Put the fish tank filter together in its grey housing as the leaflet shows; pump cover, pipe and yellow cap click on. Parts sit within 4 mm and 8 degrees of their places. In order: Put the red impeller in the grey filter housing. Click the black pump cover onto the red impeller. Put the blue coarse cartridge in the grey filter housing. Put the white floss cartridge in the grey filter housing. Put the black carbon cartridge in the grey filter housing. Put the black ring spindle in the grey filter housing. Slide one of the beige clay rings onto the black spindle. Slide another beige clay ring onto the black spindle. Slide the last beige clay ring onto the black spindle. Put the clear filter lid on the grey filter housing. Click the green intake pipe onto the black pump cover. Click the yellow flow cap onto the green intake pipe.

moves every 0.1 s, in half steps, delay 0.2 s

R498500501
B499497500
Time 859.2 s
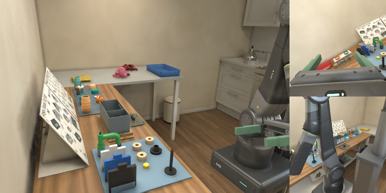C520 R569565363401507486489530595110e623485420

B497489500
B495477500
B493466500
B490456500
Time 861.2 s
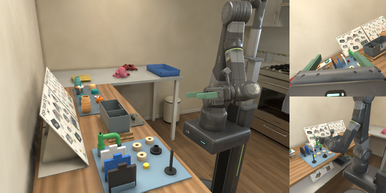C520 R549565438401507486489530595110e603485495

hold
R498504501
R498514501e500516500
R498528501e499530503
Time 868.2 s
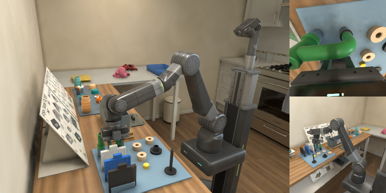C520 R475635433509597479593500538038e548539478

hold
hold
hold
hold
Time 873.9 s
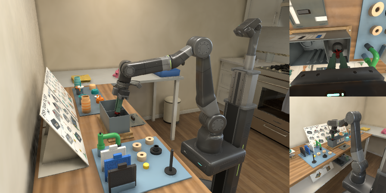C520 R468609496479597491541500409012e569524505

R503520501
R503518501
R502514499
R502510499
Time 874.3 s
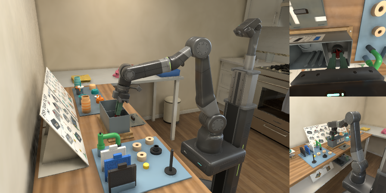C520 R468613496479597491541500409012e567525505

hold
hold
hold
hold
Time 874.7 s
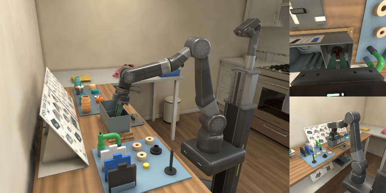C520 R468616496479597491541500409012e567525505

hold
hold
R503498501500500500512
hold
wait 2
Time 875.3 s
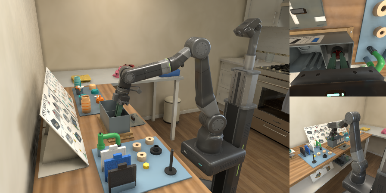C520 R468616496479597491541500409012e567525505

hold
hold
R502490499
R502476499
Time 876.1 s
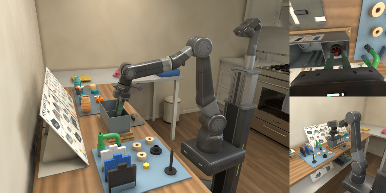C520 R470610494479597491541500409024e569524505

R579498435496490508500
R581510434496488508500
R579518435494488506500
R579524435494490506500
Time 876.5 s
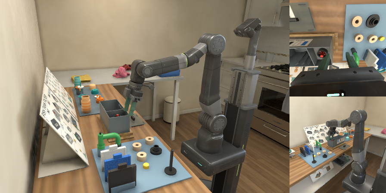C520 R485606482475596487546500411052e584520506

R580528437494490506500
R577532436496488508500
R574538438496488508500
R572544442496490505500
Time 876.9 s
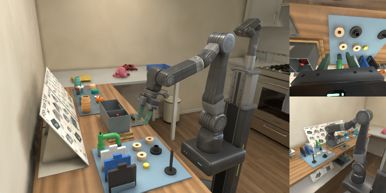C520 R503611467471594482553500415052e596519510

R561548452497494502500
R543552464
R524544479
R511528491
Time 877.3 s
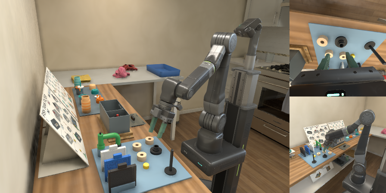C520 R516620457469593478558500419052e601519512

R503514498
hold
hold
hold
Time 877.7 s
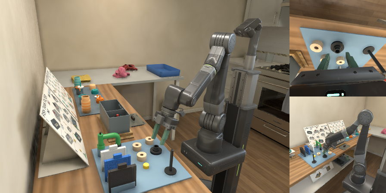C520 R519627454469593478558500419052e599519510

hold
hold
R498500501
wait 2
R500500500
hold
R500502500
R499510498
R495520496
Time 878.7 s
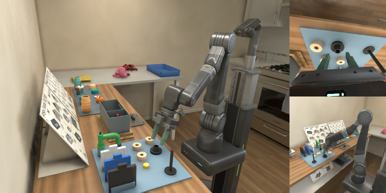C520 R519627454469593478558500419052e598519509

R494528494
R495530496
R497522499
R498510501
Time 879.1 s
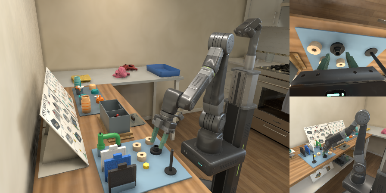C520 R518632453469593478558500419052e595519506

R500504500
hold
hold
R501498502500500500460
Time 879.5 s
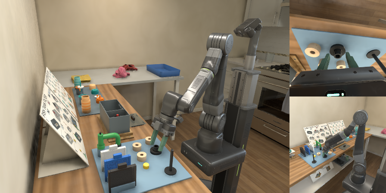C520 R517634453469593478558500419052e593519504

R501498502500500500460
R500500500500500500460
hold
hold
R501498502500500500469
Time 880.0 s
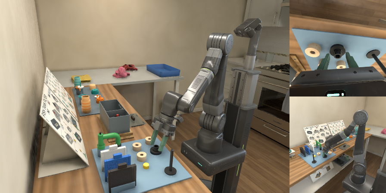C520 R518634453469593478558500419052e593519504

hold
hold
R500500500
hold
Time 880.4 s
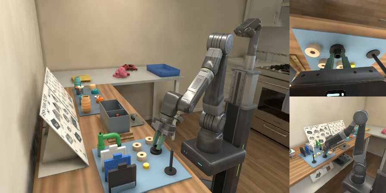C520 R518634453470593478558500419024e593519504

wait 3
R500482500
R499460503
R494432509
R484410516
R468404528
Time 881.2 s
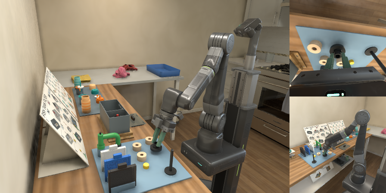C520 R517629453469593478558500419024e595519506

R453412541
R436430552500506500500
R426448562500514500500
R420466568500514500500
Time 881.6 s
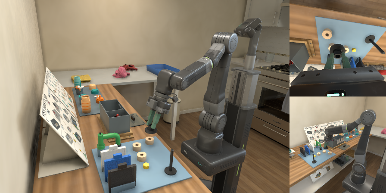C520 R509609460469593478558499419024e602519513

R418478572501512502500
R415486574503512501500
R415490574503512501500
R415496574501512502500
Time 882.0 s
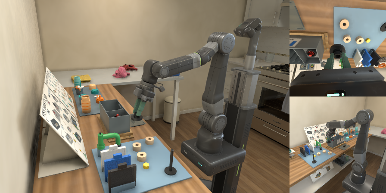C520 R492602475468593480550499413024e597519510

R418498572501514502500
R430506561501510502500
R447514547
R470516527
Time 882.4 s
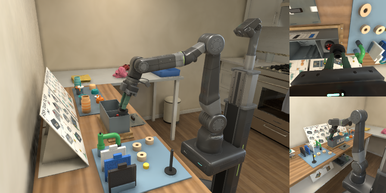C520 R475601489466593483543499410024e583520508

R489514509
hold
hold
hold
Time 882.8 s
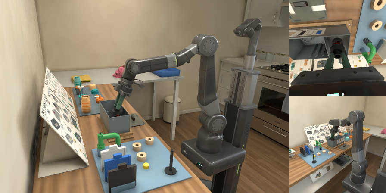C520 R467604496466593484541500409024e576522508

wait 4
R504504499
R504508499
R502506499
hold
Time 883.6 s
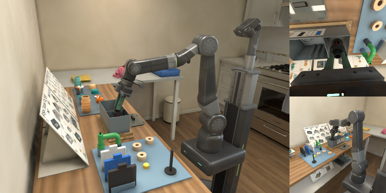C520 R468605496466593484541500409024e576522508

hold
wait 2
R503508501
R502518499
R500524500
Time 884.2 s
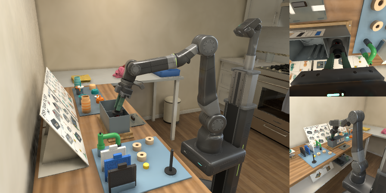C520 R468606496466593484541500409024e576522507

R502526499
R503520501
R503514501
R501514502499502498500
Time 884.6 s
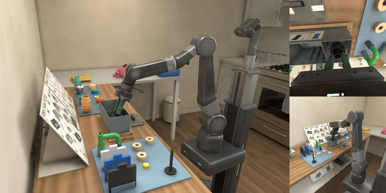C520 R467611496466593484541500409024e574523507

R502516499
R502520499
R500524500
R500524500
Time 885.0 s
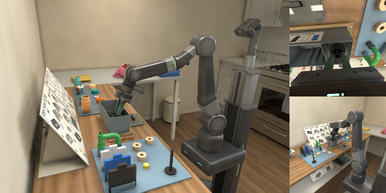C520 R467613496465592484541499409024e573523507

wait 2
R502516499501500497504
R502510499499500498508
R503506501
R503502501500500500500
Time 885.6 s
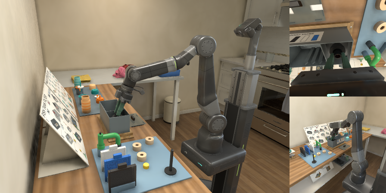C520 R467613496465592484540499409024e573523507

R503498501
R503496501
hold
R503494501
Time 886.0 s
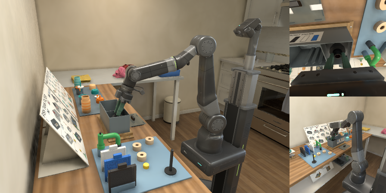C520 R467613496465592483540499408024e574523507

hold
hold
R503494501500500500514
hold
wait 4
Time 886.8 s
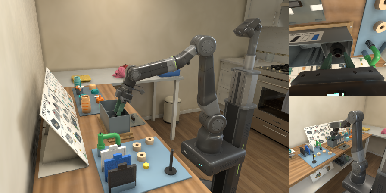C520 R468612496465592484540499408038e574522507

R502492499
R502476499
R506468477500500500497
R512470439498500501500
R514478409499500503500
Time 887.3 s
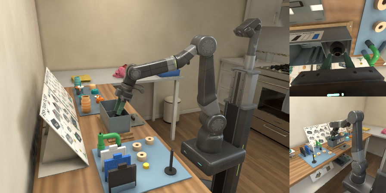C520 R467610496465592484540499408038e575522507

R516488398499500503500
R517496397
R517498397498500501500
R516498395
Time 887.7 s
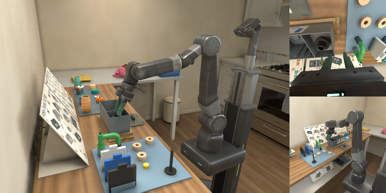C520 R470605478464592484540500408035e578522504

R516498395498500504500
R517498397
R517498397
R517498397498500501500
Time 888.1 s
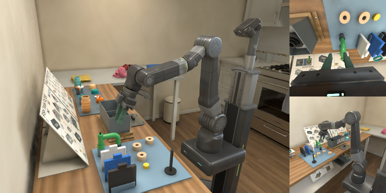C520 R473605458463591484540500408035e577523498

R517498397
R517498397497500502500
R516498398498500504500
R514502409
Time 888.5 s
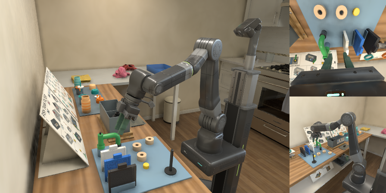C520 R477605435461591483539500408035e575525489

R513510429
R509512456
R505510479
R501506494
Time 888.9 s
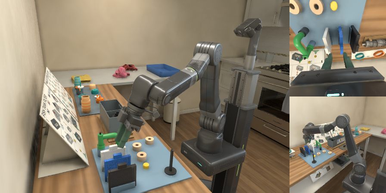C520 R480605414460590483539500408035e572529479

hold
R501498502
hold
hold
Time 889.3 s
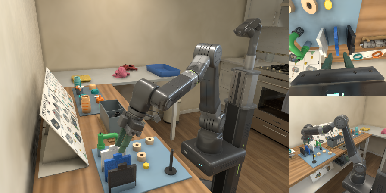C520 R480608409460590483539500408035e572530477

hold
hold
R501498504
hold
hold
R502496503
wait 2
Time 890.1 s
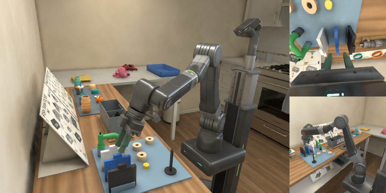C520 R480608409460590483539500408035e572530477

R498514501
R496528501500502500500
R493538500
R493540500
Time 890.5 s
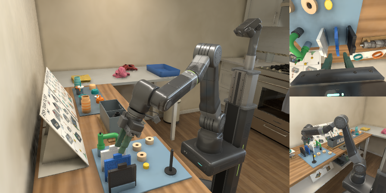C520 R480610409460590483539500408035e571530477

R494528499
R498512501
R501504502
hold
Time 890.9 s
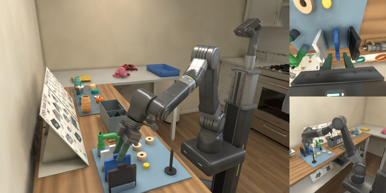C520 R478617409460590483539500408035e569532474

hold
R501498502498500501465
hold
R501498502500500500500
R501498502
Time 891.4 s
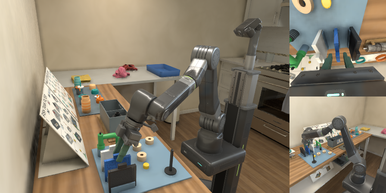C520 R478617409460590483539500408035e569532474

hold
hold
hold
hold
